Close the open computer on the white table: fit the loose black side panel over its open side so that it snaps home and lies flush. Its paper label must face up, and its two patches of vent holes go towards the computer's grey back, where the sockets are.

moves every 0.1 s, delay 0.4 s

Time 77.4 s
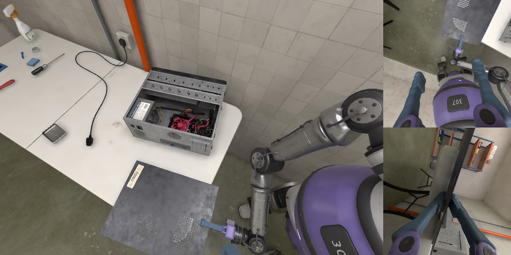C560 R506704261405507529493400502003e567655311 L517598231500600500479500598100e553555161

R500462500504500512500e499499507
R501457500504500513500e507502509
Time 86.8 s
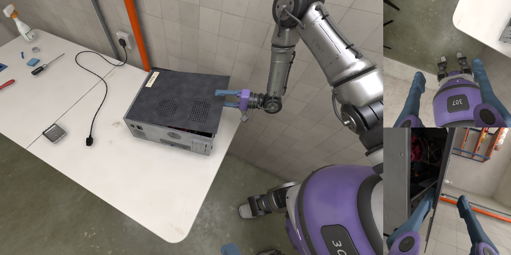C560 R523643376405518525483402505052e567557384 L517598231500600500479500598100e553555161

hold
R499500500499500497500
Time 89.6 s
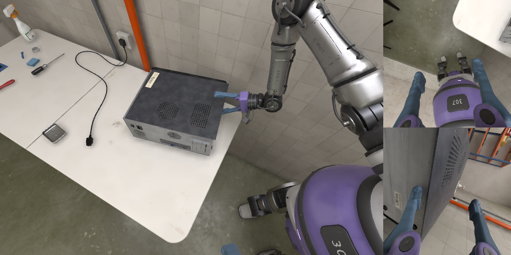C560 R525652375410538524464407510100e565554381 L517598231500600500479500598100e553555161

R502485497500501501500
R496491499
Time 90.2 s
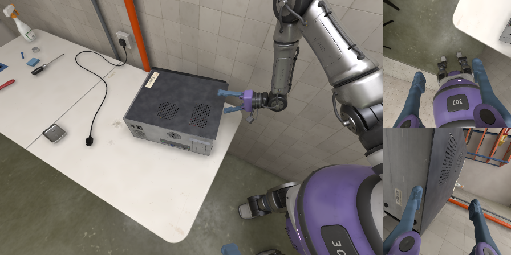C560 R528647374410536524465407510100e564550379 L517598231500600500479500598100e553555161

hold
hold
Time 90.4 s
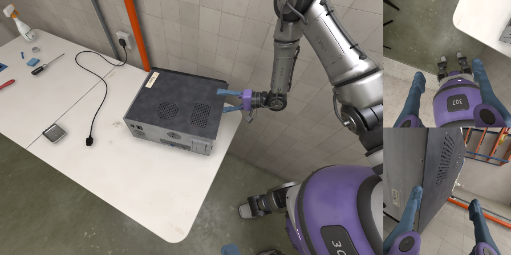C560 R526647374410537524465407510100e563549379 L518597231500600500479500598100e553555161

R498492501500500500460
R495484502500500498460
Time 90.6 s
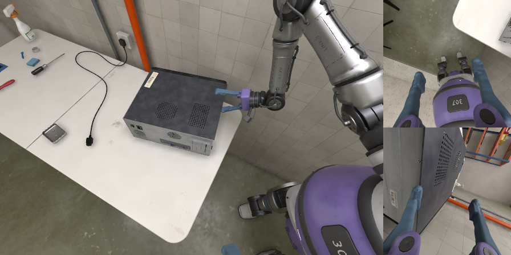C560 R525647374410536524465407510100e563549379 L518598231500600500479500598100e553555161

R481485505499498495460
R467492509498497491460e489469474
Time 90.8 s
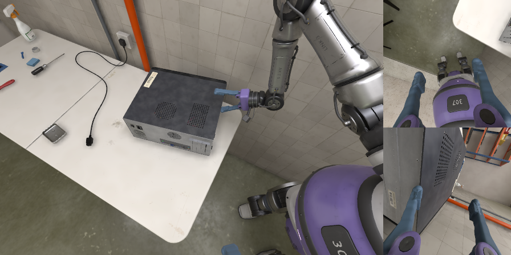C560 R525647374410537524465407510100e563549379 L518598231500600500479500598100e553555161

R457499513497497488460e487475473
R453505514497496486460e496483484
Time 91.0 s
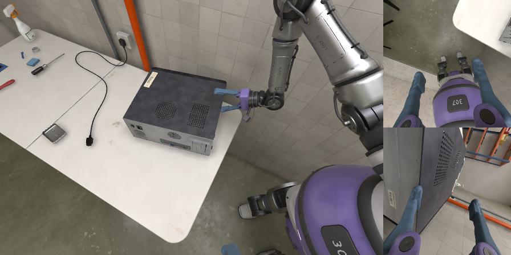C560 R524644375410537524464407510096e562544376 L517598231500600500479500598100e553555161

R453506514497495486460e504491495
R454505514497495486475e501498499
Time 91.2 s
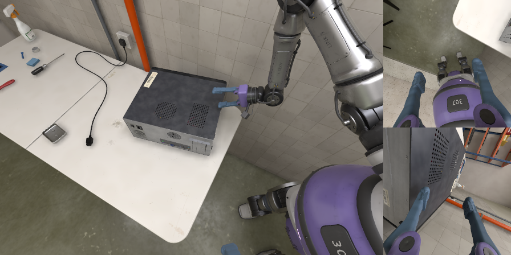C560 R518642376412542522459409510060e560537370 L518598231500600500479500598100e553555161

R454506514497495486500e497505502
R455508513497496486500e498514510
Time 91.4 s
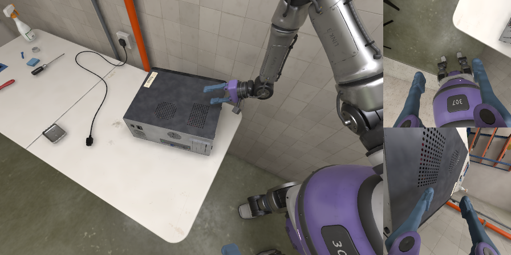C560 R508642379416551519450414511039e559534366 L517598231500600500479500598100e553555161

R465517511498497489500e497524515
R477526508498498493500e493530515
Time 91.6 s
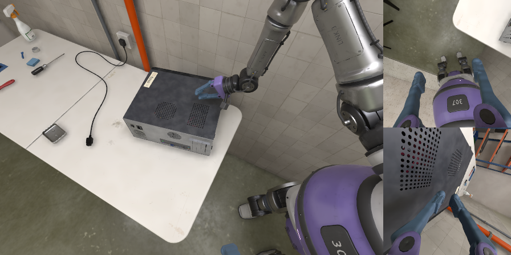C560 R497643381421560515441420510006e560533366 L518598231500600500479500598100e553555161

R490527504499499496500
R498522501
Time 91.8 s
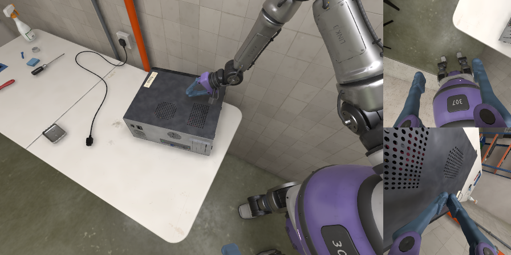C560 R487645384427568511433426509000e559536368 L517598231500600500479500598100e553555161

R501516499
R501512500
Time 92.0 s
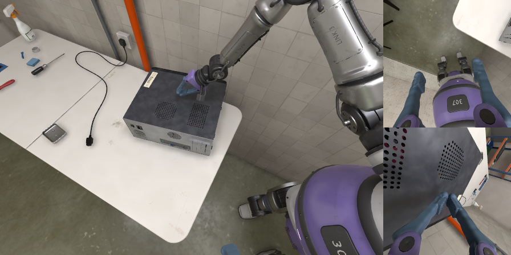C560 R479649386432573508427432509000e558542371 L517598231500600500479500598100e553555161

R501510500
R501510500
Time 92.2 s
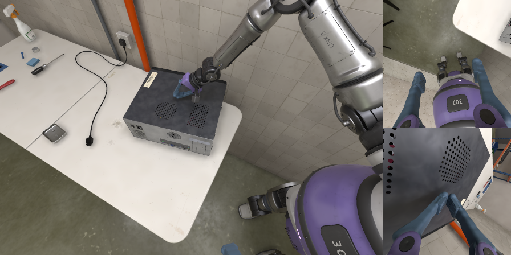C560 R478655387434575508426434509000e555546372 L517598231500600500479500598100e553555161

R501514500
R501517500
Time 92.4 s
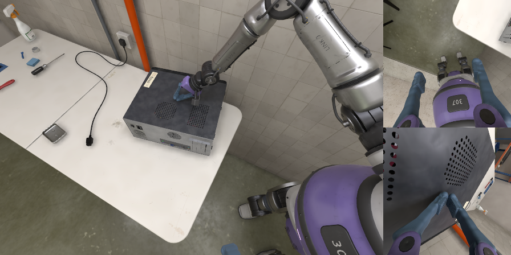C560 R478658387434575508426434509000e554548372 L517598231500600500479500598100e553555161

R501518500
hold
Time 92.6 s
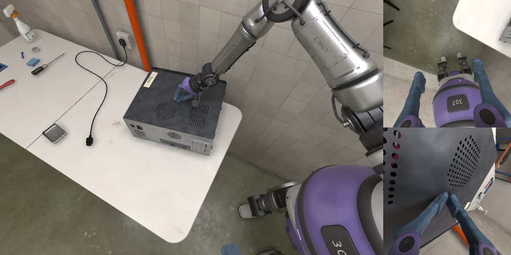C560 R478658387433574508426433508000e554549372 L518597231500600500479500598100e553555161

hold
R501522500
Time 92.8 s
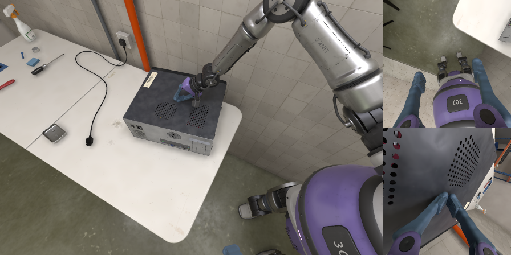C560 R478658387433573508427432508000e554550372 L518597231500600500479500598100e553555161

R501525500
hold
R501526500
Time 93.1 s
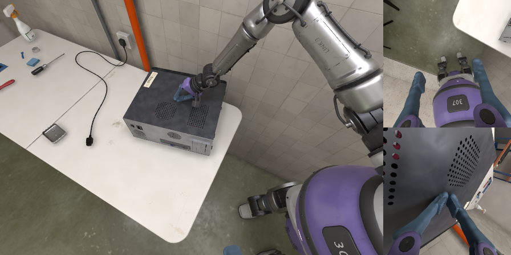C560 R478658387432573508427432508000e554550372 L518597231500600500479500598100e553555161

hold
hold
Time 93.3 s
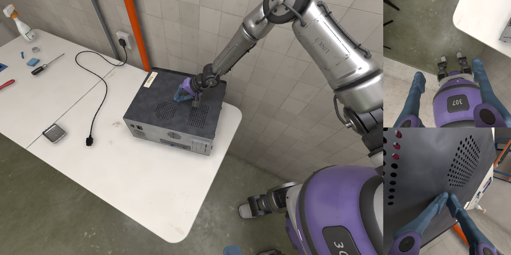C560 R478658387432573508428431508000e553550373 L519597230499600500479500598100e553555161

R501516500
R500504500e502497500
R500488500e508486499
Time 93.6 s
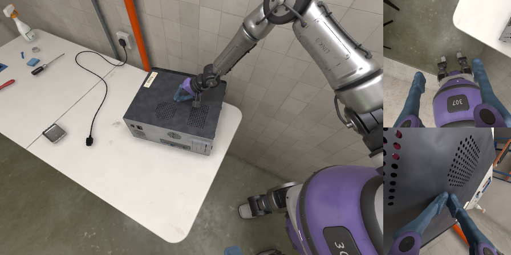C560 R478658387432573509428431508000e553550373 L519597230499600500479500598100e553555161

R500470500500500500540e515479499
R501456500500500501540e522473499
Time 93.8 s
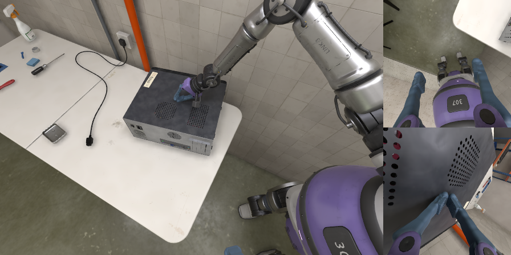C560 R478658387432573508427432508000e554550373 L518598231500600500479500598100e553555161

R501455499500500500540e525474500
R500461500500500499540e524478500
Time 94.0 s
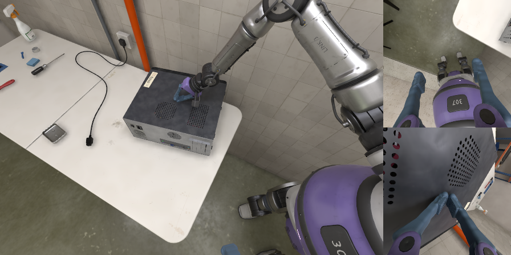C560 R478657387434575508426434509000e555547372 L517598231500600500479500598100e553555161

R500467500500500500540
R501474500500500500540
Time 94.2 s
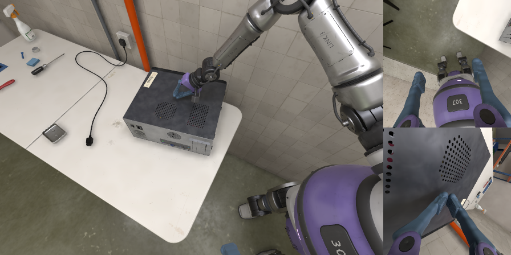C560 R478647387433574508426433509000e560541372 L518597231500600500479500598100e553555161

R500482500500500500540
R499492500500500500532
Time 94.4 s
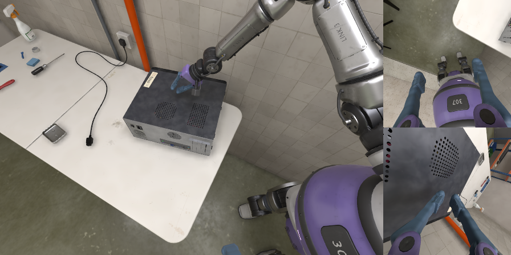C560 R478638387434575508426433509039e566536372 L517597231500600500479500598100e553555161

R499498500
hold
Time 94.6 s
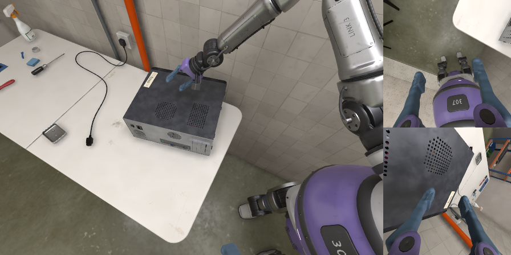C560 R478632387434575508426433509068e570533372 L518598231500600500479500598100e553555161

hold
hold
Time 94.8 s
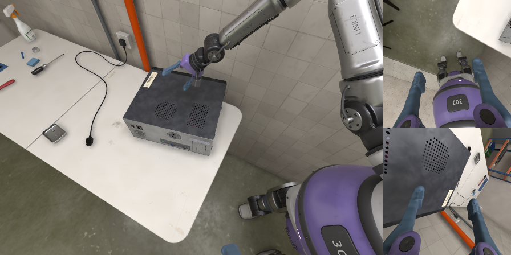C560 R478629387434575508426433509100e571532372 L518597231500600500479500598100e553555161

hold
hold
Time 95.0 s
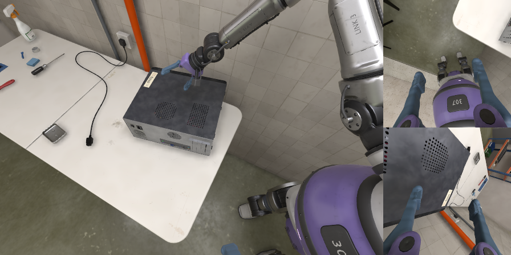C560 R478629387434575508426433509100e571532372 L517598231500600500479500598100e553555161

hold
hold
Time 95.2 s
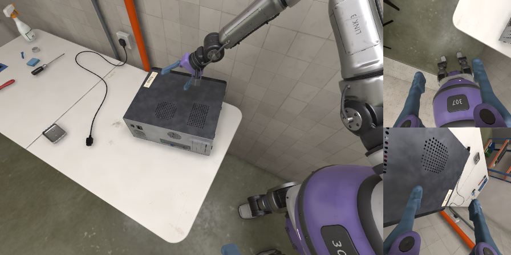C560 R478629387434575508426433509100e571532373 L518598231500600500479500598100e553555161

hold
hold
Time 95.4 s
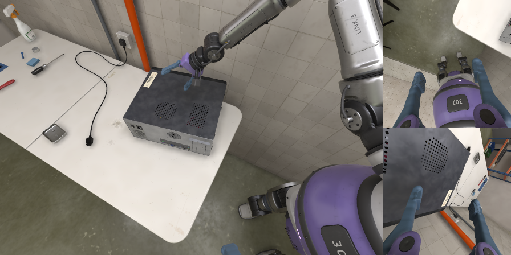C560 R478629387434575508426433509100e571532372 L517598231500600500479500598100e553555161

hold
hold
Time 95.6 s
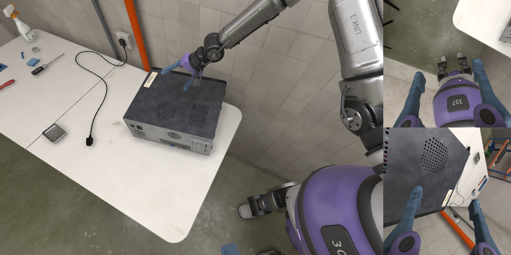C560 R478629387434575508426433509100e571532372 L517598231500600500479500598100e553555161

done
